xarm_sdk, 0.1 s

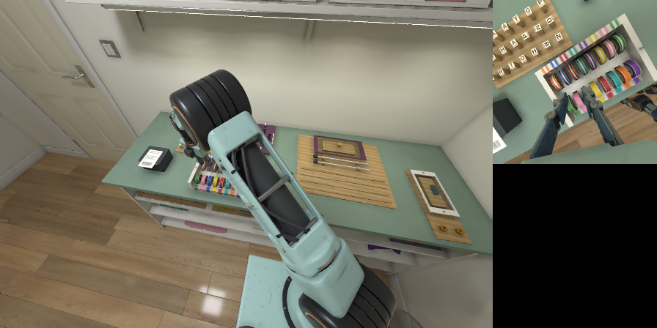R 457 441 931, 16 -1 -99, -27 -96 -3, 34. Base. Camera -5 151 1564, 61 13 -78, 20 -98 0
arm.set_servo_cartesian([456.6, 440.8, 931.3, -178.2, -9.1, -16.0])
arm.set_gripper_position(211)
base.move(0.0, 0.0, 0.0)

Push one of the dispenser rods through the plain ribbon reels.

arm.set_servo_cartesian([460.3, 467.1, 928.3, -179.6, -9.7, -6.3])
base.move(0.1, 0.0, 0.0)
